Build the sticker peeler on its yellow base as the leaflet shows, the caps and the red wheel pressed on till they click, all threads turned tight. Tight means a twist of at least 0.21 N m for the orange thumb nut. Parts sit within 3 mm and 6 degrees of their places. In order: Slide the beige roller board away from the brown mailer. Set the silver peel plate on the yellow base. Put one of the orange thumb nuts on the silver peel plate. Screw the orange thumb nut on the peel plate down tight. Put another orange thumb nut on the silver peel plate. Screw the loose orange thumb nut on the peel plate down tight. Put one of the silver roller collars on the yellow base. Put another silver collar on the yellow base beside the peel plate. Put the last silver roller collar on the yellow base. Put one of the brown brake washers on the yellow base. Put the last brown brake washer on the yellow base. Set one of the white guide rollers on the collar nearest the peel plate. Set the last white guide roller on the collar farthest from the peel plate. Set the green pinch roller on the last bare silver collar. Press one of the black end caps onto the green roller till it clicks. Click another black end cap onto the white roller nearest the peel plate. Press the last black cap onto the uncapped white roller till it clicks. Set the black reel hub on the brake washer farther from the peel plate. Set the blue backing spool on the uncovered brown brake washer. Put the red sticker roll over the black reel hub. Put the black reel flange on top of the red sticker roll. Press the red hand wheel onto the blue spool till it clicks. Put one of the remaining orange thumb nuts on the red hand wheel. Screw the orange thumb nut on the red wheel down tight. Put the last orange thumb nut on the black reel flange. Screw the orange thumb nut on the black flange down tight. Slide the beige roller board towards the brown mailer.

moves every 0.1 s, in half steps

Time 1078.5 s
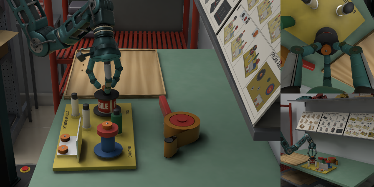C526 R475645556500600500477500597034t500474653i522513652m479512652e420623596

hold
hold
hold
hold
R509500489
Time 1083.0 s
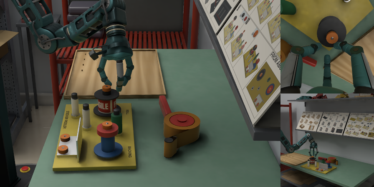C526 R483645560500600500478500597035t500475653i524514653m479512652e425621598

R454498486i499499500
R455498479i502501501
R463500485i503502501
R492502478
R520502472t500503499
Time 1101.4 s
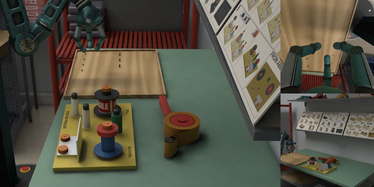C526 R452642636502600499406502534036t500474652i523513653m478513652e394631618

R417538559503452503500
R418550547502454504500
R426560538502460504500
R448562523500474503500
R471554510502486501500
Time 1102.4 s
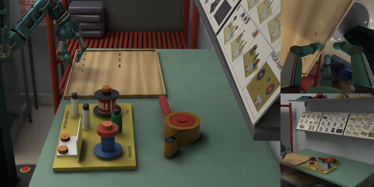C526 R432659648500600500400500497036t500474652i523513653m478513652e377631601

R502536501t500508498i490494496m509495497
R500542500t500502500i498499500m501499500
R500534500t500505499i493496498m507496498
R500520500t500514494i483490491m517490491
Rt500499501i502501501m498501501
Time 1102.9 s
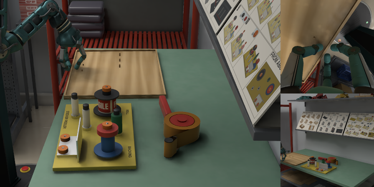C526 R432667648500600500400500497015t500482650i513507649m487507649e375630599

hold
Ri512507506m488507506
R503500500i506503502m495503502
R511500499i502501501
R521500499
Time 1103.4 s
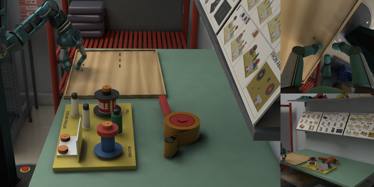C526 R433667648500600500400500497030t500478652i520512653m480512652e375630599

R535500498t500498500
R550500499
R561500498t500499500
R567500497i499499499
R569500497t500501500
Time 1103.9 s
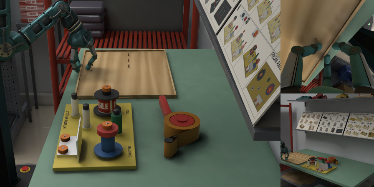C526 R443667647500600500400500497032t500476652i521512653m479512653e379631607

R569500497m502499500
R569500497
R568500496
R564500498
R557500497i498499499
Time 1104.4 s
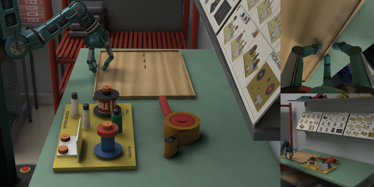C526 R459667646500600500400500497031t500477652i521512652m479512653e390632614

R545500498m502499499
R532500498
Ri498499500
R497500500m502499499
hold
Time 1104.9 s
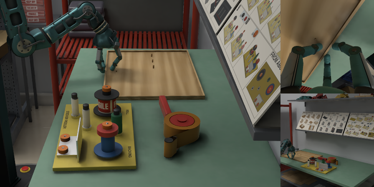C526 R467667646500600500400500497029t500477652i520511652m480511652e394631617

hold
Ri501500500m499500500
hold
hold
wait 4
R499478502t500495500i505503500m495503500
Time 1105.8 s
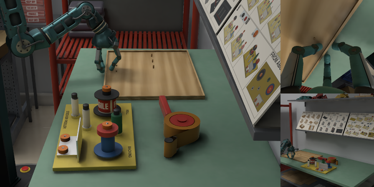C526 R467667646500600500400500497029t500477652i520511652m480511652e394631616

R499452502
R502422501
R504408501t500498500
R510400503
R516400505
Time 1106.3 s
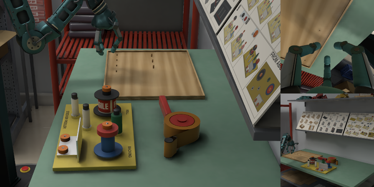C526 R467648646501600500400501497040t500472652i525514652m476514652e402630621

R524402509
R531412512
R534438515
R533468514
R521488509
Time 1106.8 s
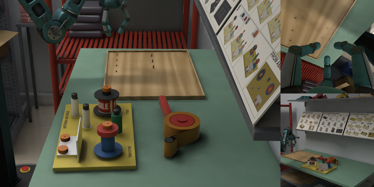C526 R475629650500600500400500497040t500472652i525514652m475514652e419623629

hold
hold
hold
hold
hold
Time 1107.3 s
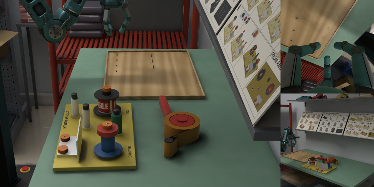C526 R476629650500600500400500497040t500472652i525514652m475514652e420622630

hold
hold
hold
hold
hold
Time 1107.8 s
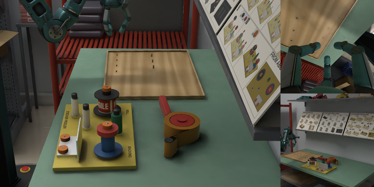C526 R476629650500600500400500497040t500472652i525514652m475514652e420622630

done
